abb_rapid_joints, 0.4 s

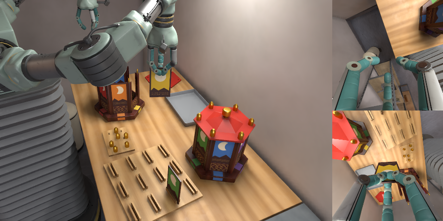R joints 123 59 -100 90 -125 138 41, 463 -394 324, -1 1 -100, -49 87 1, 0, tips 0 -8 145, 6 1 145, -8 5 146. L joints 114 45 -93 107 -112 122 -69, 451 220 283, 0 0 -100, 0 -100 0, 43, tips 0 30 147, 25 -15 147, -25 -15 147. Torso joints 352. Base. Camera 60 -1008 713, 46 66 -60, 83 -55 4
T_ROB_R: MoveAbsJ [122.8,58.6,-99.9,90.3,-124.9,138.3,41.3], vmax, fine, tool0;
T_ROB_R: g_MoveTo 0.0;
T_ROB_R: Set_thumb [0.0,-7.6,145.2];
T_ROB_R: Set_index [5.9,1.2,144.9];
T_ROB_R: Set_middle [-8.3,5.5,146.3];
T_ROB_L: MoveAbsJ [114.1,44.6,-92.8,106.6,-111.7,122.2,-69.0], vmax, fine, tool0;
T_ROB_L: g_MoveTo 43.4;
T_ROB_L: Set_thumb [0.0,30.2,146.8];
T_ROB_L: Set_index [25.5,-14.7,146.9];
T_ROB_L: Set_middle [-25.5,-14.7,146.9];
Set_torso [351.7];
Set_base [0.0,0.0,0.0];

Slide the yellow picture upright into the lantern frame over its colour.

T_ROB_R: MoveAbsJ [117.7,46.7,-93.4,94.5,-115.9,131.3,30.4], vmax, fine, tool0;
T_ROB_R: g_MoveTo 18.4;
T_ROB_R: Set_thumb [0.0,10.8,133.4];
T_ROB_R: Set_index [-18.1,-10.2,126.0];
T_ROB_R: Set_middle [17.8,-10.5,125.8];
T_ROB_L: MoveAbsJ [114.1,44.7,-92.8,106.7,-111.7,122.2,-69.0], vmax, fine, tool0;
T_ROB_L: g_MoveTo 43.6;
T_ROB_L: Set_index [25.7,-15.0,147.0];
T_ROB_L: Set_middle [-25.8,-14.9,147.0];
